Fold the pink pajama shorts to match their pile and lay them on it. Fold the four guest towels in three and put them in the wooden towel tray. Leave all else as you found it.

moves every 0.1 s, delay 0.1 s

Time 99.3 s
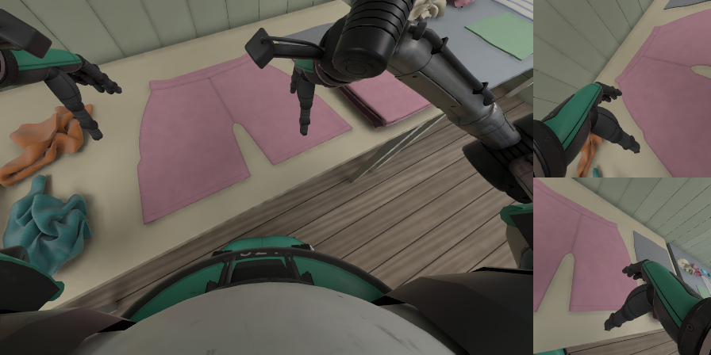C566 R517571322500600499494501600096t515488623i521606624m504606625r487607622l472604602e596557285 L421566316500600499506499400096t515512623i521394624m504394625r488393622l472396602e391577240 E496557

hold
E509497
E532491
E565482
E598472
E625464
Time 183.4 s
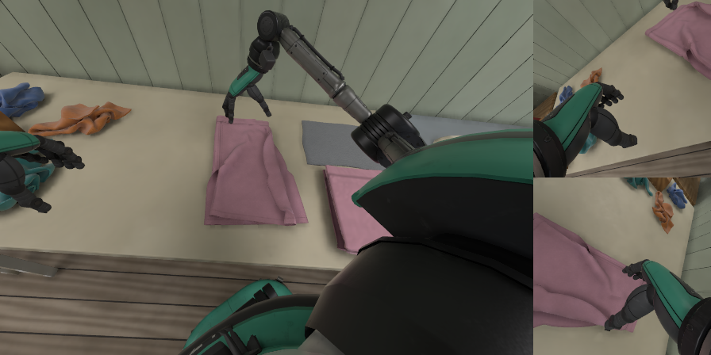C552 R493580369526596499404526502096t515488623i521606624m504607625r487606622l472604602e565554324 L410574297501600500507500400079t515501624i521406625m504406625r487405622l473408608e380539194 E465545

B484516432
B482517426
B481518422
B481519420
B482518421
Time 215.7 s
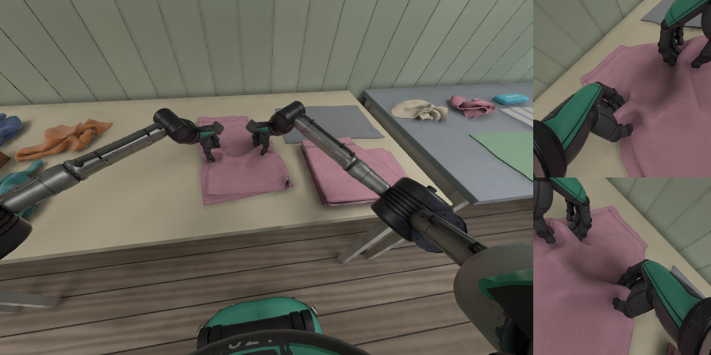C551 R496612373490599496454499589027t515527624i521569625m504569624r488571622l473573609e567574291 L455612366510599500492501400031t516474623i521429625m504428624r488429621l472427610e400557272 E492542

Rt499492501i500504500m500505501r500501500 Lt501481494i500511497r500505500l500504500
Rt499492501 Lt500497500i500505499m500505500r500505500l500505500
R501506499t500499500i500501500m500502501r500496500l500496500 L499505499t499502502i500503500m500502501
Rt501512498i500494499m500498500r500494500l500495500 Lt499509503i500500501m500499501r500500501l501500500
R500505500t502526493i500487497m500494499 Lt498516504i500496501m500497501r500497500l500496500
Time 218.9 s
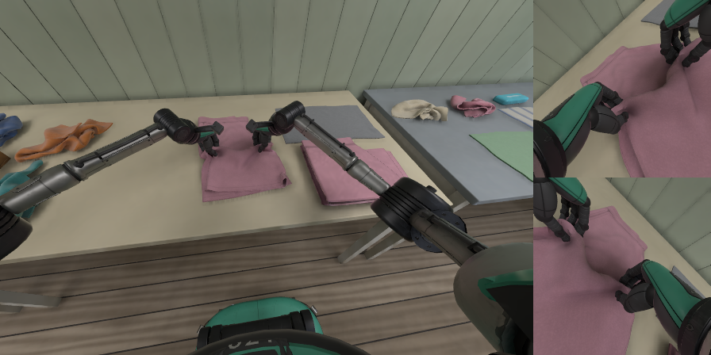C551 R496612373490599496454499589002t517543621i521561625m504560624r487558622l473557609e567574291 L455612366511599500492501400000t517454621i521439625m504441625r487444622l473443610e400557272 E492542

R501488500t503528485 L499488499501500500500t502473485r500502499l500501500
R500477499502501501500r500498500 L499478499502500500500
R500470499i499479492r500498500 L500471500502500500500i497522491r500501500
R500470500502501501500t503528484m501489496r500498500l500499500 L500469500502500500500i498523491m501511495r500501500
R500471501503501501500i500478491 L500469501503500500500t503473484l500501500
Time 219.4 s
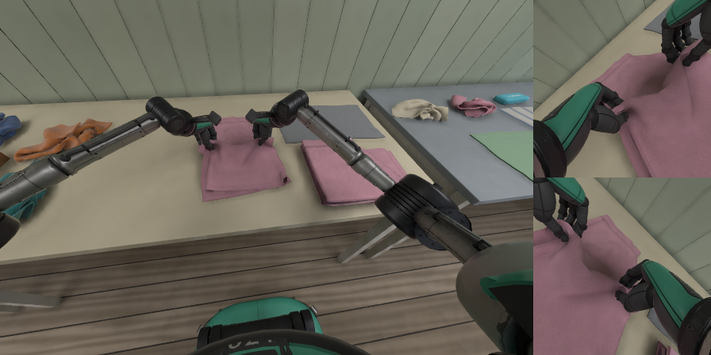C551 R496602373489599498455497589002t517544621i519562625m504560624r487557622l473557609e569572291 L455602366511599503492504400000t517454621i519439626m504441625r487446622l473444610e398555271 E492542

R500471501503501501500r501498499 L500471501503500500500m501512495
R500471501503501501500t503529484l500499500 L500471502503500499500t501472484r500501500e496488501
R499470501503501502500i498478491m500489495r500498499 L500471502503501499500
R500471501504501502500 L499471502504501500500r500501500l500501500
R500472502504502502500r500498500 L499471503505501500500t501471483r500501500
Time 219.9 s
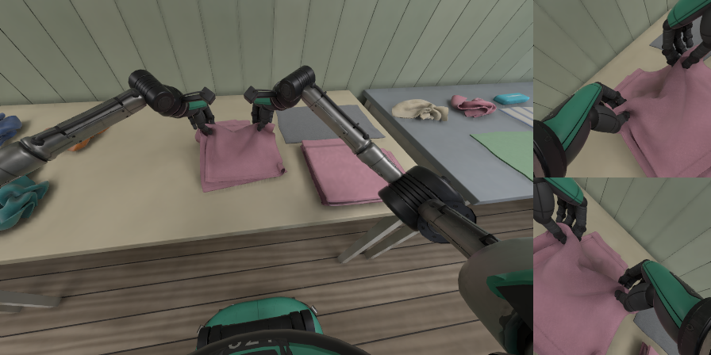C551 R495587374486599504457490590002t518544622i522561626m505559625r487556622l473556609e570569293 L455587367511599508492509401000t520455622i526441626m505441626r487447622l472445610e396549271 E492542

R500471503504502502500 L500471504505501500500
R500471503504502502500 L500471505505501499500
R500475502504502502500 L499475505504500499500
R499481502503502502500 L499481504503500500500m500513494
R499489501502501501500i499477490 L500488502502500500500
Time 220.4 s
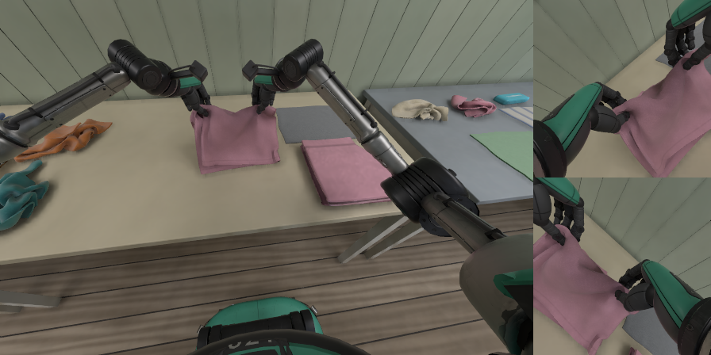C551 R495573376483598512460482590001t518544622i521562626m505559625r487555622l473556609e570565295 L454573370512598517491518402000t520454622i526441626m505441626r487447622l472446610e395546271 E492542

R500495501
Rm500488495 L500499500
Ri495478491r500498499 Li494522490
R500499499t501530483l500499500
hold
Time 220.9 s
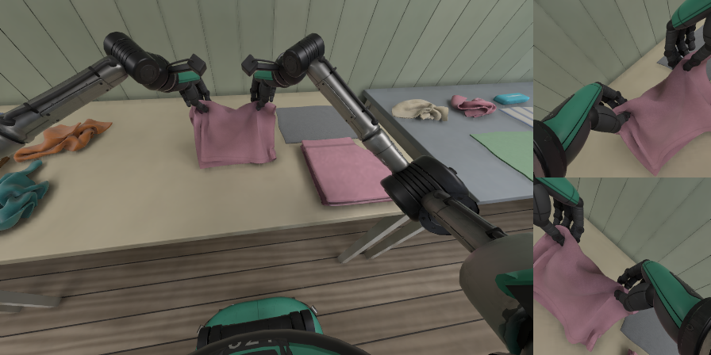C551 R495571376483598514461481590001t519544622i523561626m504559625r487555622l473556609e570564296 L454571371512598518491519402000t521454622i529442626m505442626r487447622l472446610e395545271 E492542

Ri498477490 Li490520491r500501500
Ri499476490
hold
Li494523490
hold
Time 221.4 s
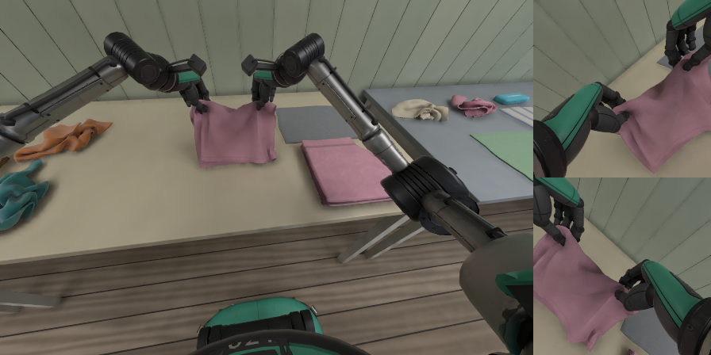C551 R495571376483598514461481590001t518544622i521561626m504558625r487554622l473555609e570564296 L455571371512598518491519402000t519454621i524440626m504443625r487448622l472446610e395545271 E492542

Li494522490
Li490520491l500501500
hold
Li493522491
Li496523490
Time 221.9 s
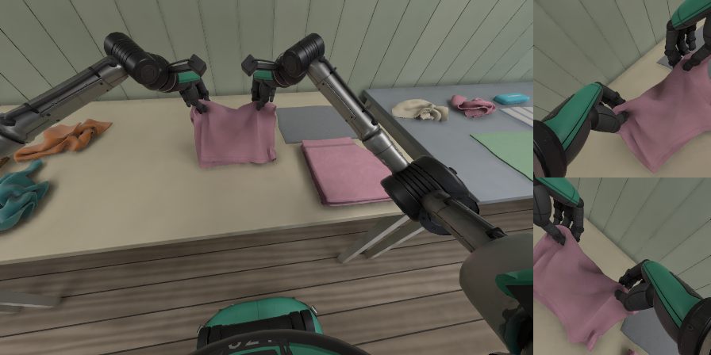C551 R495571376483598513461481590001t519544622i521561626m504559625r487554622l473555609e570564296 L455571371512598518491519402000t517453621i523440626m504444625r487448622l472447610e395545271 E492542

Lt503472484
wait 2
Li497524489r500501500
L500499500501500500500t503472483
R500494501502500500500 L499493501502500500500
R500486503503501501500 L499486502503501500500
R500478506505501502500e501491504 L498478505505501500500m500512494
R500473509506500503500 L498473509507501499500
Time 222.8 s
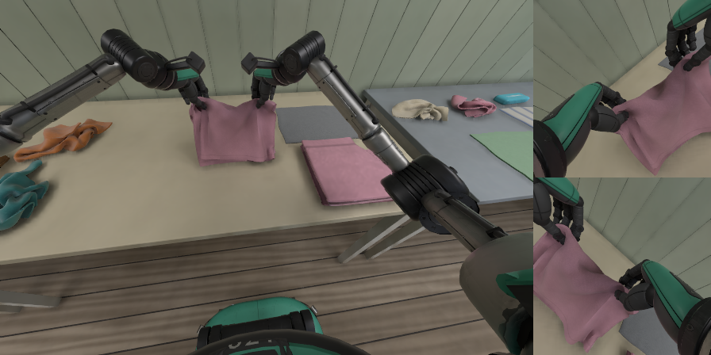C551 R495569377483597516461479590001t519544622i521561626m504559625r487554622l473555609e570564296 L454569371512597520490521403000t518453621i525441626m504443625r487449622l472447610e395544271 E492542

R500471511506500503500 L497470512507501499500e501490503
R500472513507501503500 L498471513507501499500e502490504
R499474514507501503500 L497473514508500499500e503492504
R498475515507501503500 L497475515508500499500
R498477517507501503500 L497477516507501500500
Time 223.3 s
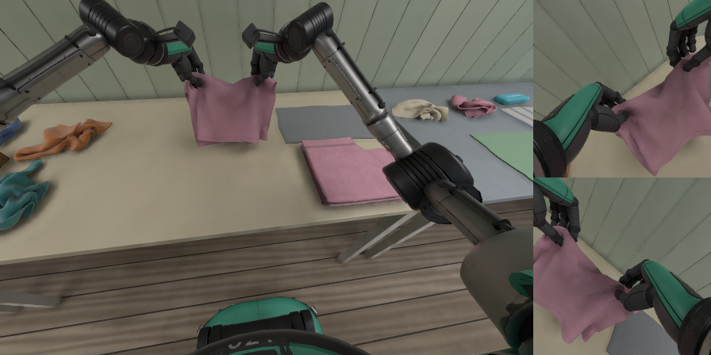C551 R495555384478594527464467587001t519544622i521561626m504559625r487554622l473555609e568559299 L453555378514594532490533406000t518453621i525441626m503444625r487449622l472447610e395540273 E492542

R498479518506501503500 L497479518506500500500
R498480520505501502500 L497480521506500499500
R497480523505501502500 L496480523506500499500
R497482525506501502500r500498500 L496482524506500499500
R496484525506501502500 L496484525506500499500
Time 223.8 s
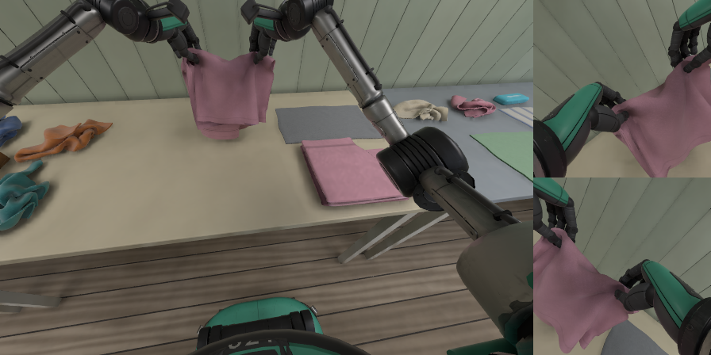C551 R493544395474590536466457584001t519544622i521562626m504559626r487554622l473555609e563553302 L451544389516590542489543411000t518453621i525441626m503444625r487449622l472447610e400538277 E492542

R497487521505500502500 L497487522505500500500
R498491516504500502500 L498490516504499500500
R499495509 L499494508503499500500
hold
R500498499
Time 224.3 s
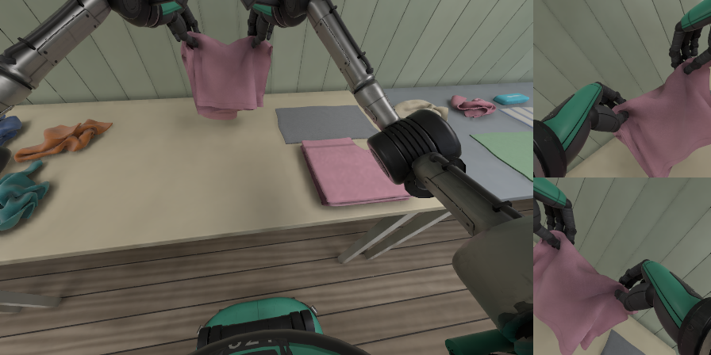C551 R492539405472586542468450581001t519544622i521562626m504559626r487553622l473555609e557547304 L450539400516586548490550414000t518453621i525441626m503444625r487449622l472447610e407535281 E492542

L500499499
hold
hold
hold
hold
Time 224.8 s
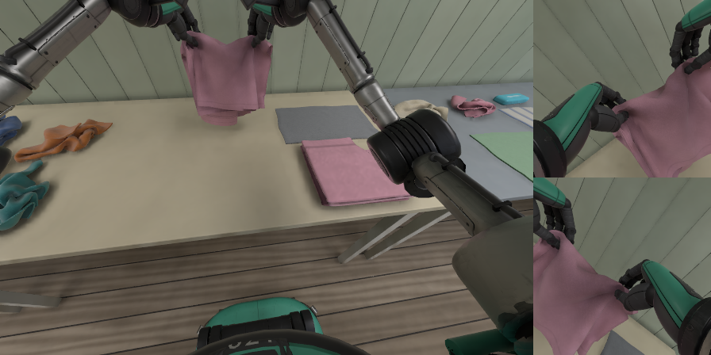C551 R492538405472586543468450580001t519544622i521562626m504559626r487553622l473555609e557547304 L450538400516586549490550414000t518453621i525441626m503444625r487449622l472447610e407535282 E492542

hold
hold
B499497499
B498491499
B496484500
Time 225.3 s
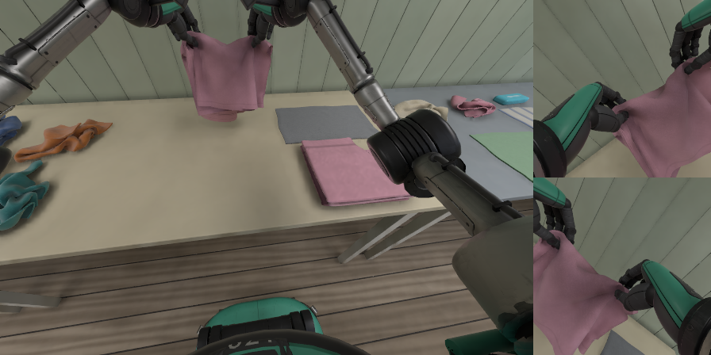C551 R492539405472586543468450580001t519544622i521562626m504559626r487553622l473555609e558547304 L450539400516586549490550414000t518453621i525441626m503444625r487449622l472447610e407535282 E492542

B494476500
B491469500
B490462500
B488457500
B487452500
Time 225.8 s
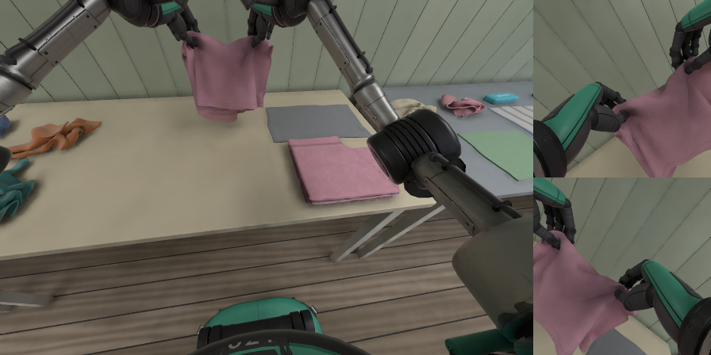C551 R492538405472586543468450580001t519544622i521562626m504559626r487553622l473555609e558547304 L450539400516586549490550414000t518453621i525441626m503444625r487449622l472447610e407535282 E492542

B486448500
B486444499
B485442499
B484441500
B484441500
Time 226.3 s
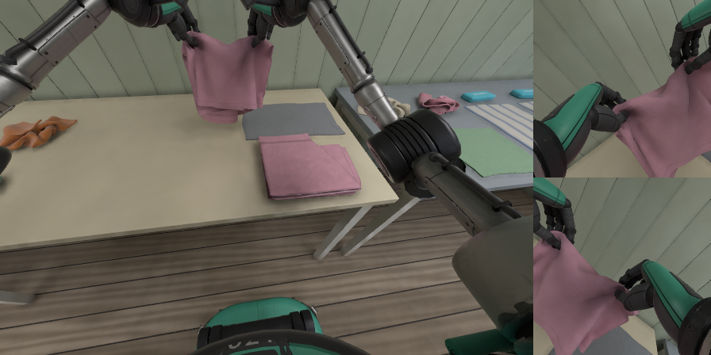C551 R492538405472586543468450580001t519544622i521562626m504559626r487553622l473555609e558547304 L450538400516586549490550414000t518453621i525441626m503444625r487449622l472447610e407535282 E492542

B484441500
B485443500
B486446500
B487451499
B488456499
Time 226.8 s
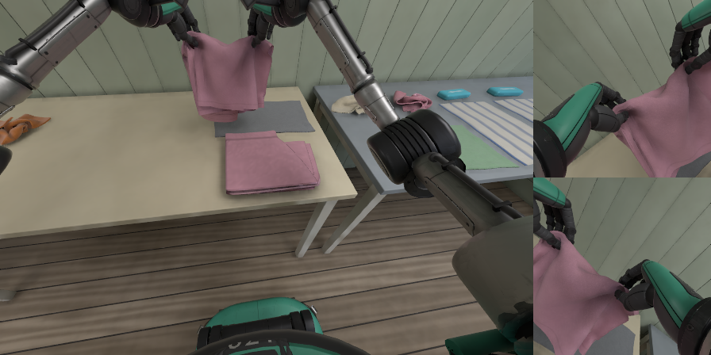C551 R492538405472586543468450580001t519544622i521562626m504559626r487553622l473555609e557547304 L450538400516586549490550414000t518453621i525441626m503444625r487449622l472447610e406535282 E492542

B489461500
B491467500
B493474500
B495482499
B497489500
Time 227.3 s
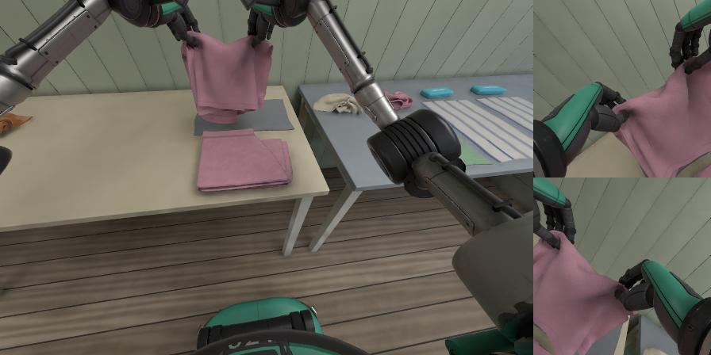C551 R492538405472586543468450580001t519544622i521562626m504559626r487553622l473555609e557547304 L450538400516586549490550414000t518453621i525441626m503444625r487449622l472447610e406535282 E492542

hold
hold
hold
hold
hold
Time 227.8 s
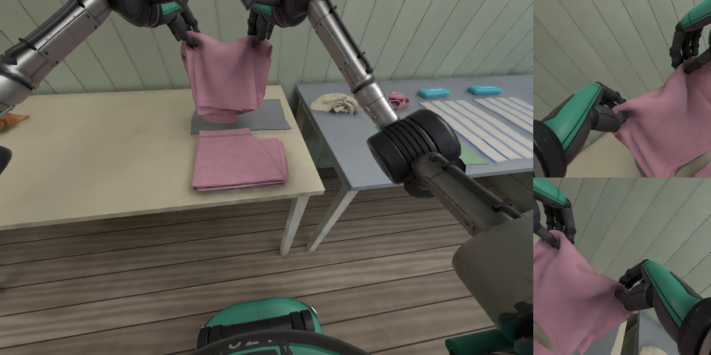C551 R492539405472586543468450580001t519544622i521562626m504559626r487553622l473555609e558547304 L450539400516586549490550414000t518453621i525441626m503444625r487449622l472447610e407535282 E492542

hold
hold
hold
hold
hold
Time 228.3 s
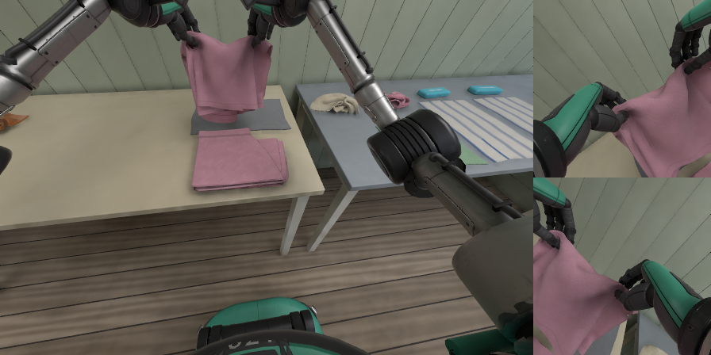C551 R492538405472586543468450580001t519544622i521562626m504559626r487553622l473555609e557547304 L450538400516586549490550414000t518453621i525441626m503444625r487449622l472447610e407535282 E492542

hold
hold
hold
E504493
E514474
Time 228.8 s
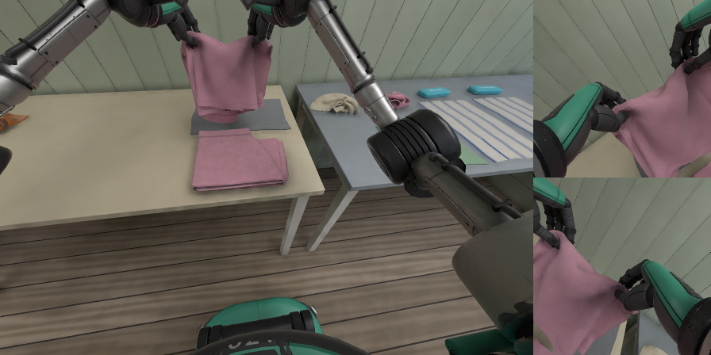C551 R492538405472586543468450580001t519544622i521562626m504559626r487553622l473555609e557547304 L450538400516586549490550414000t518453621i525441626m503444625r487449622l472447610e407535282 E492542

E527452
E533442
E527453
hold
hold
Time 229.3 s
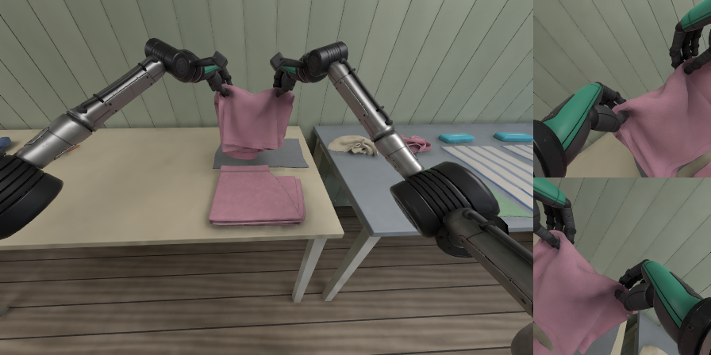C539 R512543402477586546478450584001t519544622i521562626m504559626r487553622l473555609e566552294 L470543402521586546480550416000t518453621i525441626m503444625r487449622l472447610e414540289 E499530

hold
hold
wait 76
R500503496 L500503496
R500508492 L500508492
R501514488 L499514488
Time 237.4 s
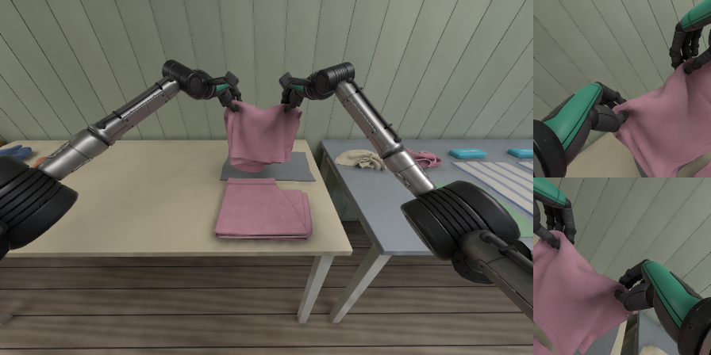C537 R516544401478586546480450584001t519544622i521562626m504559626r487553622l473555609e568553292 L474544402522586546478550416000t518453621i525441626m503444625r487449622l472447610e415541291 E500528

R502517486 L500517485
R502519484 L500518483
R501518484 L500518483
R501518484 L500518484
R501518484 L500518484
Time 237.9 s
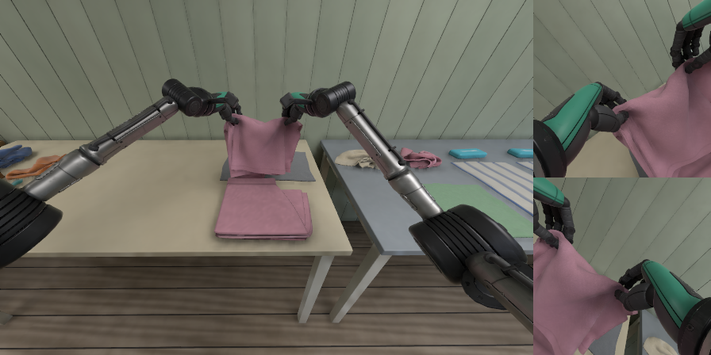C537 R517553394478586546480449584001t519544622i521562626m504559626r487553622l473555609e573562288 L474553394522586546478551416000t518453621i525441626m503445625r487449622l472447610e408547287 E500528

R500518483 L500518483
R500518483 L500518483
R500518483 L500518483500500500500
R501518483501500500500 L500518482501500500500
R501518483 L500518482e488508488
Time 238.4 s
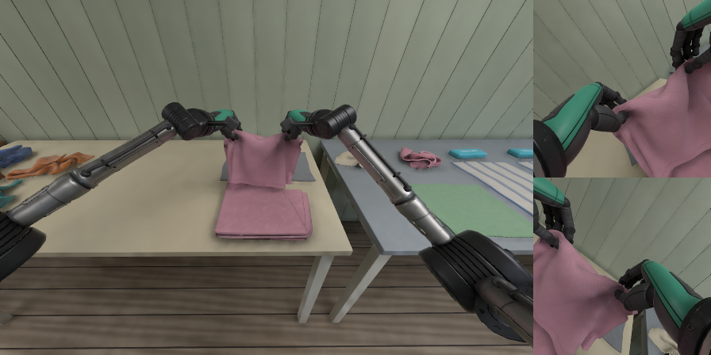C537 R517563385478586546480449584001t519544622i521562626m504559626r487553622l473555609e578571282 L474563386523586546479551417000t518453621i525441626m503445625r487449622l472447610e402553282 E500528

R500518483501500501500m501488494 L500518483501500500500e489507489
R500517483 L500517483
R500519482 L500519482
R501517482501500500500 L500517482501500499500
R500517482 L500518482
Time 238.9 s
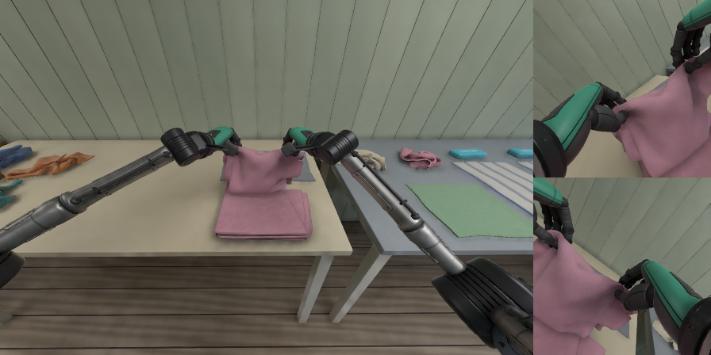C537 R517573376477585548480448583001t519544622i521562626m505559626r487553622l473555609e583579274 L474573376523585548479552417000t518453621i525441626m503445625r487449622l472447610e396558275 E500528

R501517482501500500500 L500517482501500500500
R500517482 L500517482501500500500
R500517482501500500500e510508484 L500517482501500500500
R500516481e510508483 L500516481
R500515480501500500500 L500515480501500500500
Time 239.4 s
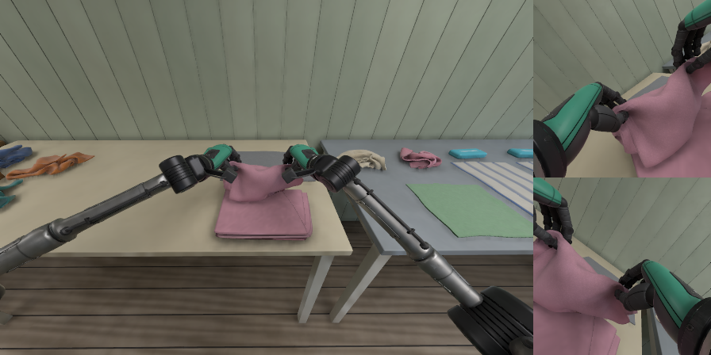C537 R517582367477584550480446582001t519544622i521562626m505559626r487553622l473555609e587585265 L474582367523584550479554418000t518453621i525441626m503445625r487449622l472447610e392564269 E500528

R501515480501500501500 L500515480
R500515480502500501500 L500515480502500500500
R500515480 L500515480
R500514480501500500500 L500515479501500499500
R500513479502500500500 L500514479501500499500e493503486
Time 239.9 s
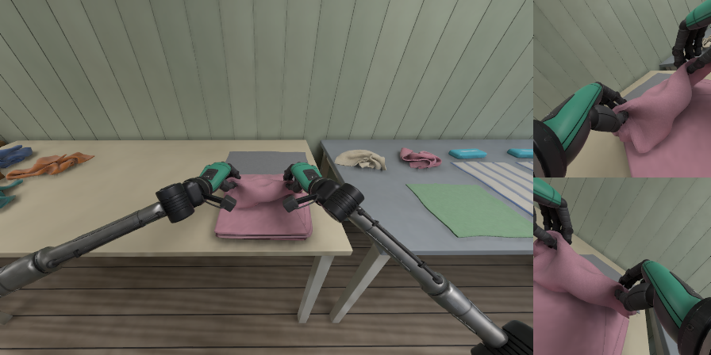C537 R517590356477582552481444580001t519545622i521562626m505559626r487553622l473555609e591590255 L474590357523582552480556420000t518453621i525441626m503445625r487449622l472447610e388568261 E500528

R500513478 L500514479502500500500
R500513479501500500500 L501512479502501500500
R500511483501500501500 L501510483
R500507488 L500506488
R500503494 L500504494500500500500
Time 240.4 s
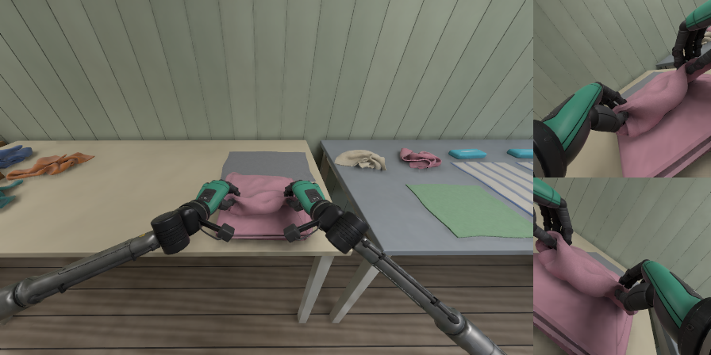C537 R517597346476581554481441579001t519545622i521562626m505559626r487553622l473555609e593594244 L474597346525581554480559422000t518453621i525441626m503445625r487449622l472447610e385570254 E500528

hold
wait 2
L500499499
hold
R501500498 L500500497
R501501494501500500500 L500501494501500500500
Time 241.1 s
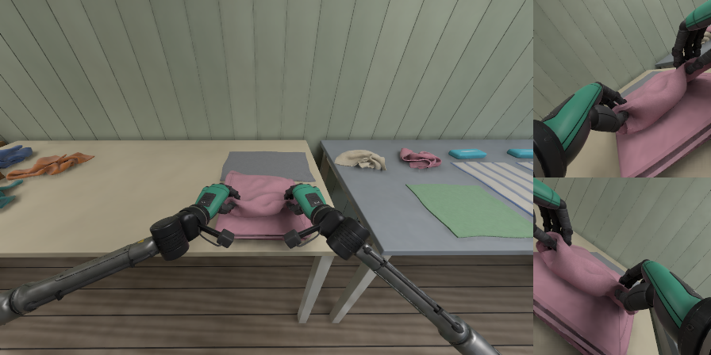C537 R517597345476581554481441579001t519545622i521562626m505559626r487553622l473555609e593595243 L474598345525581554480559422000t518453621i525441626m503445625r487449622l472447610e385571253 E500528

R502502490502500500500 L501502490502500500500
R503503486502500500500 L502503486502500500500
R503504484502500500500 L502504484502499499500
R503506484503500500500 L502505483502499499500
R503507485 L502506484502500499500
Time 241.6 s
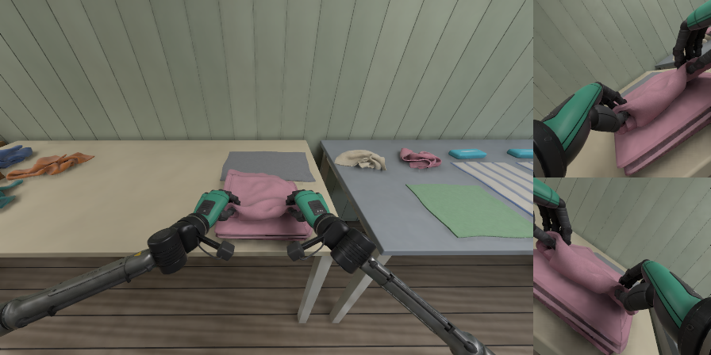C537 R518599339476579556481439577001t519545622i521562626m505559626r487553622l473555609e595595237 L475599340525579556481561423000t518453621i525441626m503445625r487449622l472447610e384572250 E500528

R502507485502500501500 L501507485503500500500
R502507487502500501500 L501507487
R502506490502500500500e503500487 L501506489501500500500
R501503494 L501504494
L500502497
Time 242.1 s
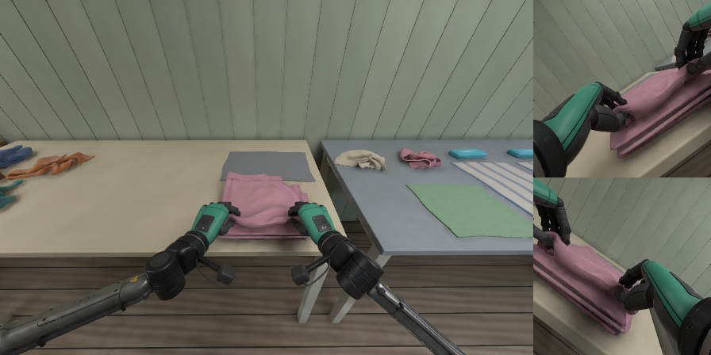C537 R519602333475576559481436575001t519545622i521562626m505559626r487553622l473555609e596596227 L475602332525577559481564425000t518453621i525441626m503444625r487449622l472447610e383574245 E500528

R500500499 L500501499
hold
hold
Rt501525486i499478491m500490495r500501500l500501500 L500500500501500500500t501476486i495521491m501508496r500499500l500499500
Rt498507496i499491496m500499498r500509500l499508501 Lt499494496i496508496m501498498r500492500l498491501e499498502
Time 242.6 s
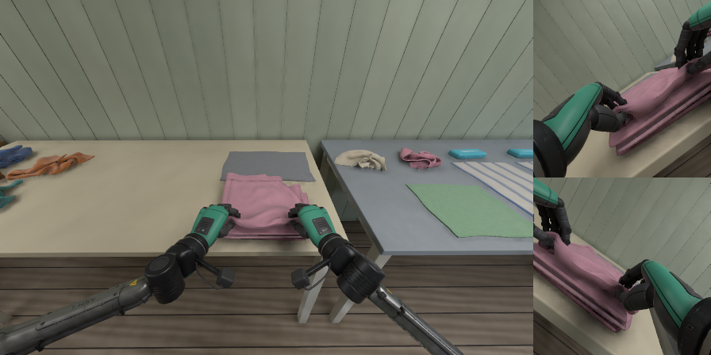C537 R519603332475576560481436574001t519545622i521562626m505559626r487553622l473555609e596596227 L475602332525576559481564426000t518453621i525441626m503444625r487449622l472447610e383574244 E500528

Rt496485502i499505499m500509500r501513500l500514500 Lt497517502i496494499m501488500r500484500l499483500
Rt496478502i498510499m500512499r501516500l500516500 Lt497525503i496488499m501486500r500480500l501486500
Rt496477502i499512500m500512500r500512499 Lt498527503i497487500m501486501r500487499l501490499
Rt498486501i500507500m500506500l500507499 Lt499515501i498492500m500493500l501493499
Rt500496500i500502500 Lt500504500i499498500m500498500
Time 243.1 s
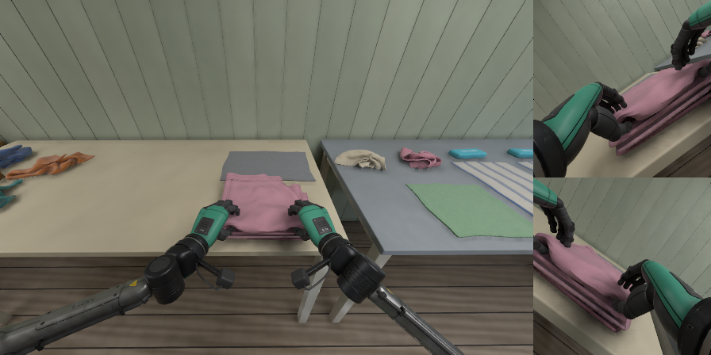C537 R519602332475576560481436574034t515522624i521572625m504572625r488571622l472572610e596596227 L475602332525576560481565426034t515477624i521428625m504428625r487428622l472430610e383574245 E500528

Rt500501500
Ri500499500 Lt500500501
Rm500499500
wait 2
Lt500501500
hold
R500498497499500500500t500495500i500505500m500505500r500505500l500505500 L500498497499500500500t500507500i500495500m500495500r500495500l500495500
R501494491497500500500 L500495491497500500500t500508500
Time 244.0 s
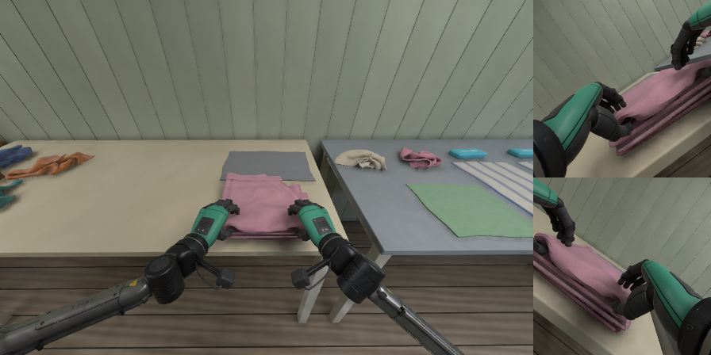C537 R519602332475577559481436575035t515521624i521572625m504572625r487573621l472575609e596596227 L475602332525576560481564426035t515478625i521428625m504428625r487428621l472426609e383573245 E500528

R502489487495500499500 L500489487494500501500t500506500
R502485484492500499500 L498485485492500502500t500501500
R503483487491500498500 L497483487491501502500t500499500
R504482494491500498500 L496482494492501503500
R506481500492500497500 L495481500492500503500t500499500
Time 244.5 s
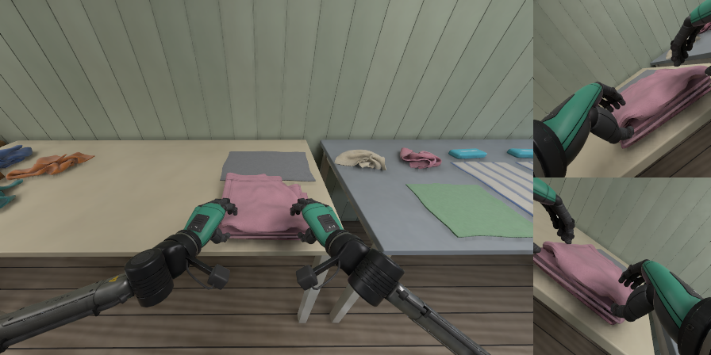C537 R520596325477583550480446582045t515517624i521577625m504577625r487578621l472580609e601592229 L474596325524583550479554419046t515484625i521423625m504423625r487423621l472421609e380568245 E500528

R509481502492500497500 L493481502492499503500
R511481503492500497500 L491481503492500502500
R512480504492500497500 L489480504492500502500
R514479506492500497500e508484521 L486480506492499503500
R516479509492500497500 L485479508492499503500
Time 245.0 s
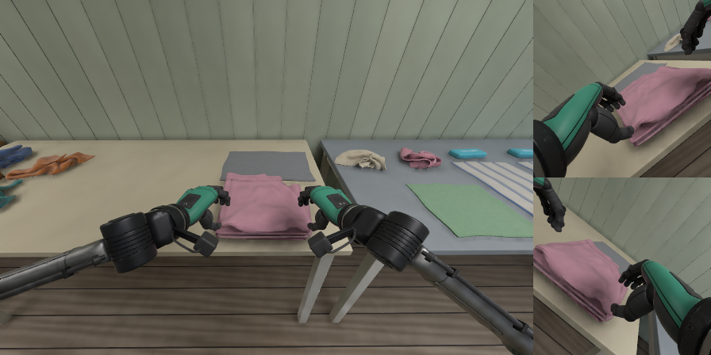C537 R525586326481591537478459589045t515517624i521577625m504577625r487578621l472580609e604586240 L469587326519591538478541412045t515483625i521423625m504423625r487423621l472421609e378560248 E500528

R518479512493500497500 L483479511492500503500
R520479514493500497500 L482478513493500503500
R519481514493501498500 L483480513494500502500
R515485512495501498500 L487485512495500501500
R509490508497500499500 L491491508497500501500
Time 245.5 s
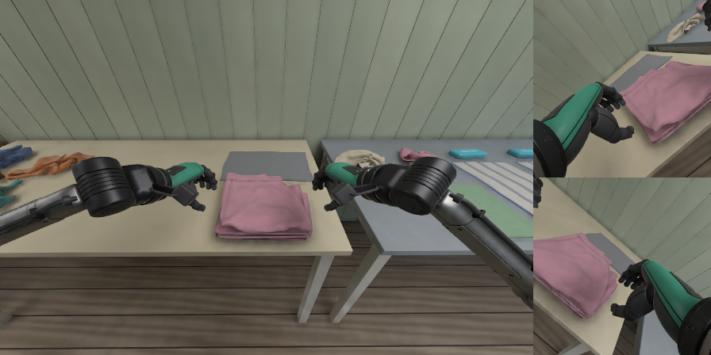C537 R535577332486596525477472593045t515517624i521577625m504577625r487578621l472580609e607578250 L460577332514596526476529407045t515483625i521423625m504423625r487423621l472421609e377553251 E500528

R504496504 L496496503
R501499501
hold
hold
B501502500
B503507500
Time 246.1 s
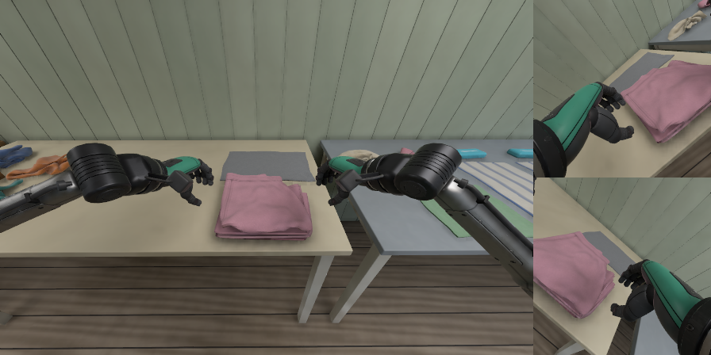C537 R537575334486596524477474594045t515517624i521577625m504577625r487578621l472580609e607577252 L459575334513596524476527407045t515483625i521423625m504423625r487423621l472421609e377552252 E500528

L500500501 B507514500
B511523500
B514531501
B517538501
B520544501
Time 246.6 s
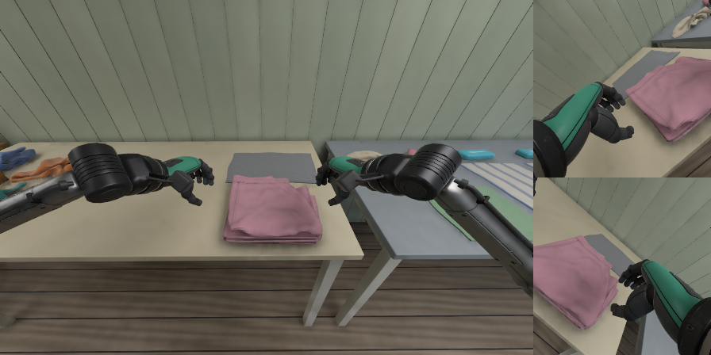C537 R537575334486596524477474594045t515517624i521577625m504577625r487578621l472580609e606577252 L459575334513596524476527407045t515483625i521423625m504423625r487423621l472421609e376552252 E500528

B523550500
B525555500
B528559501
B529563501
B530565501
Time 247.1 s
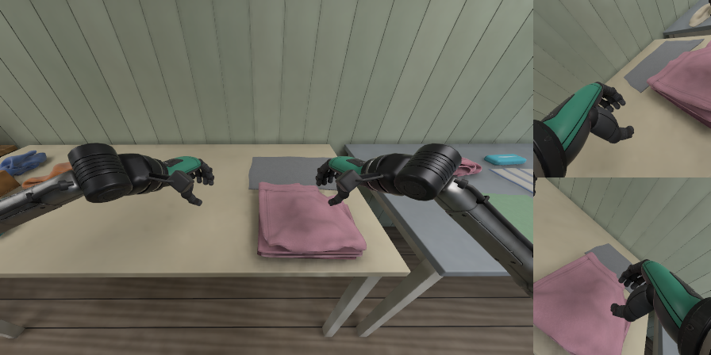C537 R537575334486596524477474594045t515517624i521577625m504577625r487578621l472580609e606577252 L459575334513596524476527407045t515483625i521423625m504423625r487423621l472421609e377552252 E500528

B530566501
B530566501
B530566501
B529564501
B528560501
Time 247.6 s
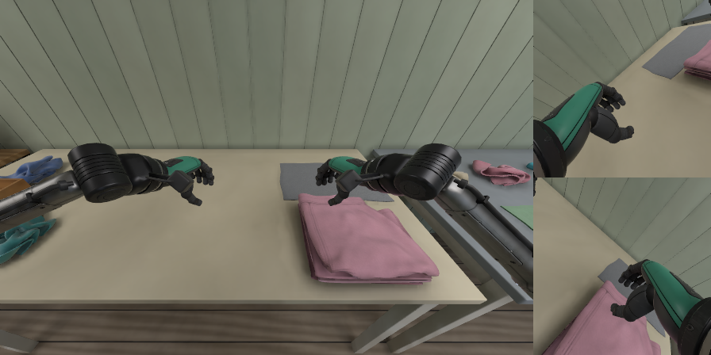C537 R537575334486596524477474594045t515517624i521577625m504577625r487578621l472580609e607577252 L459575334513596524476527407045t515483625i521423625m504423625r487423621l472421609e377552252 E500528

B526556501
B524551501
B521546501
B518540501
B515533500
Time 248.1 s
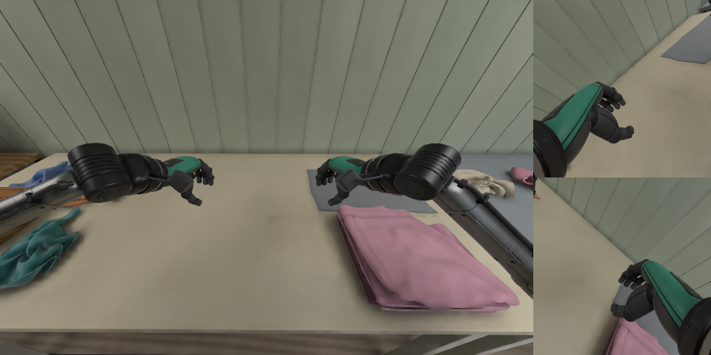C537 R537575333487596523477474594045t515517624i521577625m504577625r487578621l472580609e607577252 L459575334514596524476527407045t515483625i521423625m504423625r487423621l472421609e377552252 E500528

B511525500
B508517500
B504509500
hold
hold
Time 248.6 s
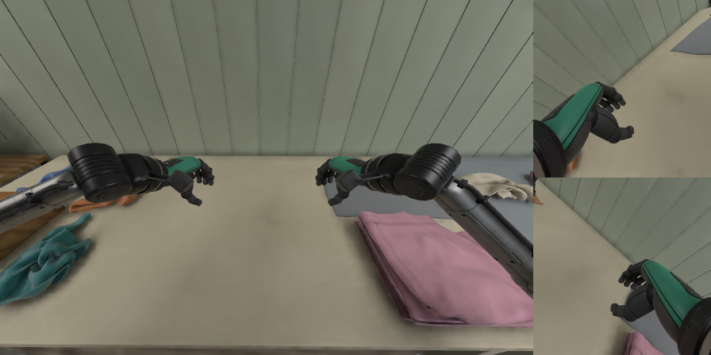C537 R537575333487596523477474594045t515517624i521577625m504577625r487578621l472580609e607577252 L459575334514596524476527407045t515483625i521423625m504423625r487423621l472421609e378552252 E500528

hold
hold
L499500500
hold
hold
